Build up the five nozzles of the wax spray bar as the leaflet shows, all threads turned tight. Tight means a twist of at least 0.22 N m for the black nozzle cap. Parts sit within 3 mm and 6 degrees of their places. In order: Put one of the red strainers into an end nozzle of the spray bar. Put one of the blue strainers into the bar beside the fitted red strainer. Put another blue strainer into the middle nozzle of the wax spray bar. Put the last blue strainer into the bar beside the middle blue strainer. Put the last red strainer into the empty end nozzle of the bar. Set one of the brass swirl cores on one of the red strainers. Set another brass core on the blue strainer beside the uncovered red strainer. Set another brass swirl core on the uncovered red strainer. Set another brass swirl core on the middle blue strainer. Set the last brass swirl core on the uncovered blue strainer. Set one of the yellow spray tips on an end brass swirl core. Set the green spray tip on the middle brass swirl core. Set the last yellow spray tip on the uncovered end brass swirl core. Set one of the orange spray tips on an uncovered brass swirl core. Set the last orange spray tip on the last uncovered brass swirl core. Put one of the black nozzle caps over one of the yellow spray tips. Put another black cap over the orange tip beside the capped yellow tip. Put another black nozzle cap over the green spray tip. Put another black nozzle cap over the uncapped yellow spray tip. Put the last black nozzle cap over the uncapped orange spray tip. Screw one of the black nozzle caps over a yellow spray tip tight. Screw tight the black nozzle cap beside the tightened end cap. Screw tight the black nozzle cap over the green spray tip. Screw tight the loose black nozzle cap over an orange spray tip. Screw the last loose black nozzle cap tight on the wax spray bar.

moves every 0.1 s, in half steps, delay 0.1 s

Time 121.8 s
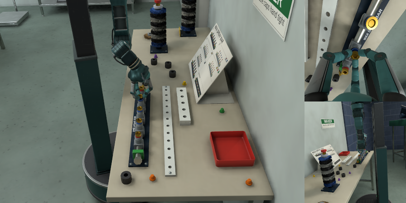C535 R477696535500600500401500512019t500482652i515509652m485509652e456657600

R500510502i490492494m512489493
Ri490492494m512489492
Ri490492494m512489492
Ri490492494m512489492
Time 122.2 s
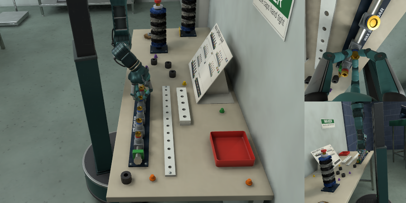C535 R477698536500600500401500512019t500482652i515509652m485509652e456657601

Ri489492494m512489493
R500500500500502500500t500505498i495496498m506494497
R500500500500506500500t500501500i499500500m500500501
R500500500500506500500t500499500i501500500m499500500
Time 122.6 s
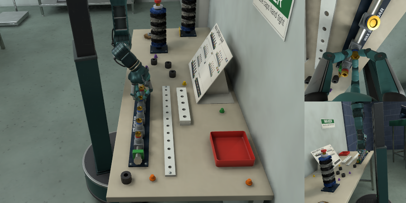C535 R477698536500600500401500512019t500482652i516509652m485509652e456657601

R500500500500504500500t500498500i501501500m499501500
Rt500498499i502501499m499501499
Rt500497499i502501499m498501499
R500492500t500497500i503502500m497501500
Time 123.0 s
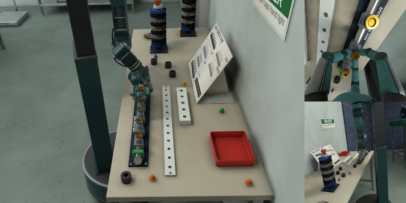C535 R477698536500600500401500515023t500480652i517510652m483510653e456657602

R500478500m497502500
R507466507
R520458521500498500500m498501500
R540466544500494500500t500499500
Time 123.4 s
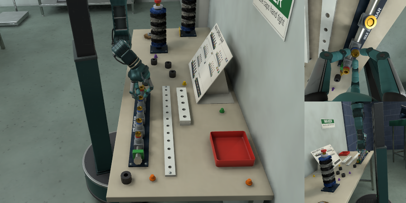C535 R478694536500600500401500515029t500477652i520512652m480511652e456657601

R564482566500492500500
R581500584502492500500i501501500
R587512593502490500500
R587520595500490498500
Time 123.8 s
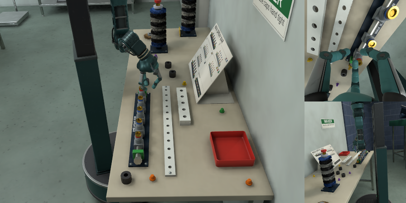C535 R490690548499600500401499510031t500476652i520512652m479512652e455657608

R587522595500490498500
R589524592502490498500
R589524592502490498500
R589524592500492498500
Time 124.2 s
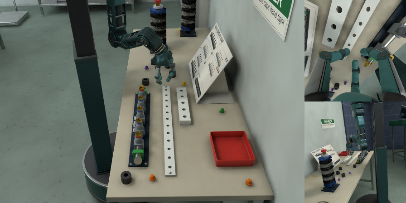C535 R508694567499600500400499503032t500476652i521512652m479512652e449657614

R589524592500492498500
R586528589502490498500
R581532584502490498500
R566538568502494500500
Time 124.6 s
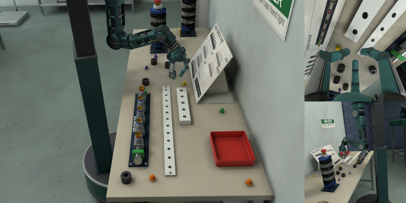C535 R525699586499600499400499497032t500476652i521512652m479512652e449657609

R549542550502496500500
R529540529502496498500
R512532512
R504520501
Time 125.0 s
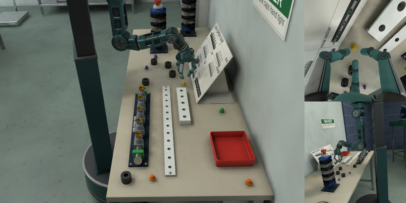C535 R536707597499600500400499492032t500476652i521512652m479512652e454657607

R500510498500500500500
R500502500
hold
hold
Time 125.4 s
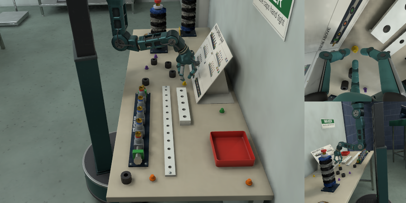C535 R537710597500600500400500492032t500476652i521512652m479512652e454657607

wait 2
R500502498
R500512500
R500522500
R498530502
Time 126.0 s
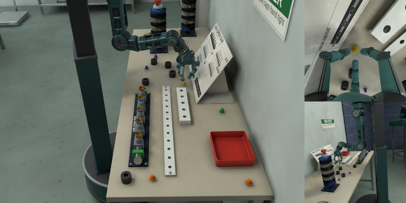C535 R537711597500600500400500492032t500476652i521512652m479512652e454657607

R498534500
R500528502
R500518500
hold
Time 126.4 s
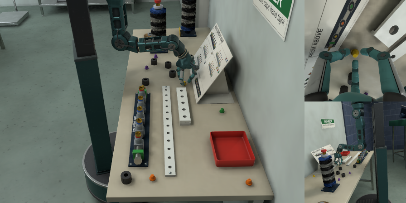C535 R536717597499600500400499492032t500476652i521512652m479512652e454657607

R500502500
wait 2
Rt500504500i497498500m504497500
hold
Rt500504501i496498501m504497500
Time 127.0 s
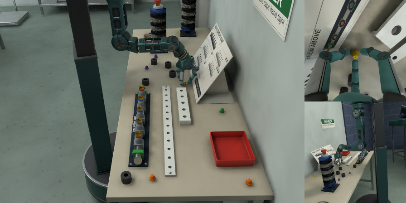C535 R537718597500600500400500492030t500477652i521512652m480512653e454657607

Rt500504501i496498501m505497500
Rt500504500i496498500
Rt500506500i495497500m505497500
Rt500506500i495497500m505497500
